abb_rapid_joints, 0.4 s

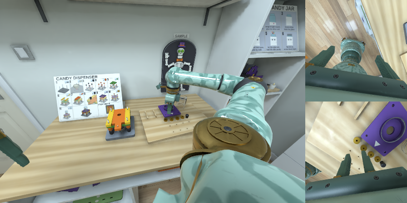R joints 91 110 -79 113 130 -109 30, 303 -552 114, 1 2 -100, 16 -99 -2, 29. L joints 140 15 -100 98 161 -105 111, 412 18 285, 0 0 -100, 0 -100 0, 110. Torso joints 262. Base. Head -60 32. Camera 143 -78 479, 43 -73 -53, -86 -51 0
T_ROB_R: MoveAbsJ [90.8,109.7,-78.9,113.2,129.6,-108.8,29.5], vmax, fine, tool0;
T_ROB_R: g_MoveTo 29.2;
T_ROB_L: MoveAbsJ [140.2,15.2,-100.3,97.9,160.7,-104.8,111.1], vmax, fine, tool0;
T_ROB_L: g_MoveTo 110.0;
Set_torso [262.4];
Set_base [0.0,0.0,0.0];
Set_head [-59.5,31.8];

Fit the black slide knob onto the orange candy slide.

T_ROB_R: MoveAbsJ [98.1,118.0,-88.3,103.1,126.3,-108.1,-7.1], vmax, fine, tool0;
T_ROB_L: MoveAbsJ [140.0,15.1,-100.3,97.9,160.5,-104.7,111.0], vmax, fine, tool0;
Set_torso [263.6];
Set_base [0.1,0.1,0.0];
